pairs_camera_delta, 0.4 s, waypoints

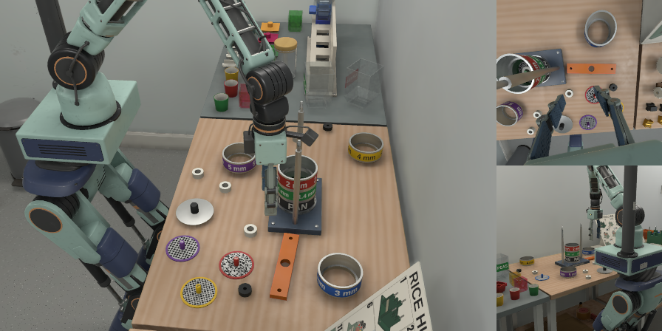R 46 63 1113, 3 77 64, 5 64 -77, 68. Base. Camera 934, -2 -77 -64

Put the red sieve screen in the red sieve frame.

position x=-46 y=+64 z=-3 rotation rx=+0.0 ry=+13.3 rz=+11.3 grip=-38 | base forward=+0 left=+0 turn_left=+0.0
